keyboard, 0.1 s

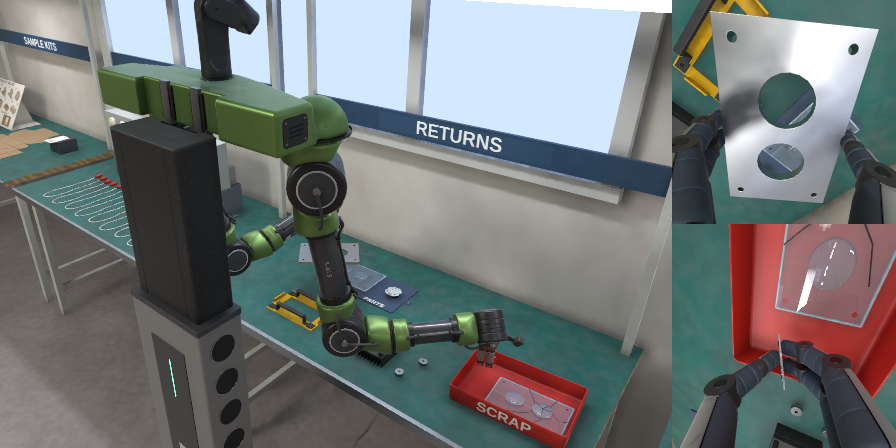R 402 1002 1164, 8 97 24, -35 25 -90, 0, tips 0 -11 145, 12 3 146, -12 3 146. L -26 930 1620, 0 100 -1, 1 1 100, 121, tips 0 69 146, 12 -69 147, -12 -69 147. Base. Camera 1862, 0 45 89, 100 0 0

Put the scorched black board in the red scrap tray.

R> d1 f7 s1 L> d1 x15
